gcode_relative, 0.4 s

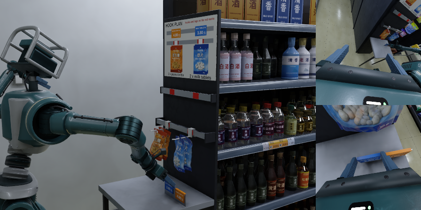R 551 -251 76, 70 1 -71, 1 -100 0, 69. L 184 466 484, 76 -43 -49, -32 -90 29, 110. Base. Camera -232 -1504 649, 50 85 -15, 86 -50 0

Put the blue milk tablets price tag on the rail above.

T1 G91 G1 X-7.8 Y3.3 Z36.9 A0.0 B0.0 C0.0 S64.7
